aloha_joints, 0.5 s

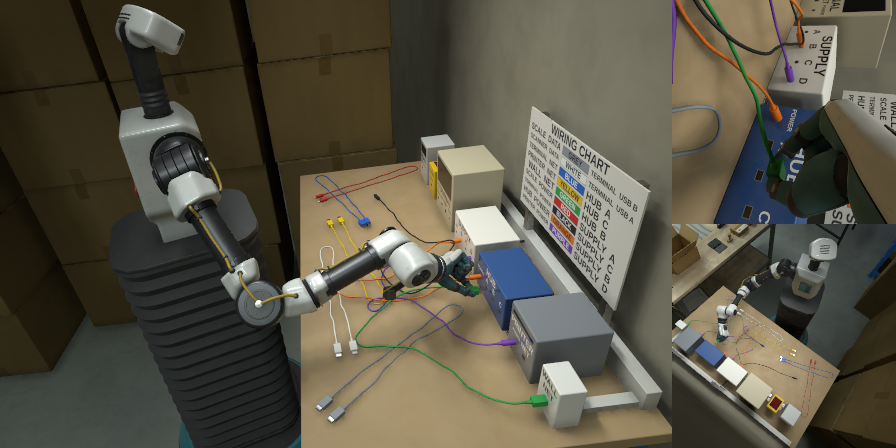R joints 14 44 92 61 -50 -80, 566 -460 923, 63 -35 -69, 49 87 0, 4, tips 15 33 124, 17 59 126, 7 45 63, -10 43 56, -22 42 51. Torso joints 370. Base. Camera 50 -1154 1658, 25 81 -53, 93 -35 -10
[0.239, 0.774, 1.612, 1.071, -0.872, -1.395, 0.04, 0.015, 0.033, 0.124, 0.017, 0.059, 0.126, 0.007, 0.045, 0.063, -0.010, 0.043, 0.056, -0.022, 0.042, 0.051, 0.370, 0.000, 0.000, 0.000]

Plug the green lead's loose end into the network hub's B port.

[0.272, 0.881, 1.544, 1.421, -0.961, -1.695, 0.00, 0.018, 0.051, 0.118, 0.019, 0.040, 0.119, 0.007, 0.045, 0.062, -0.010, 0.043, 0.055, -0.022, 0.041, 0.051, 0.370, 0.000, 0.000, 0.000]
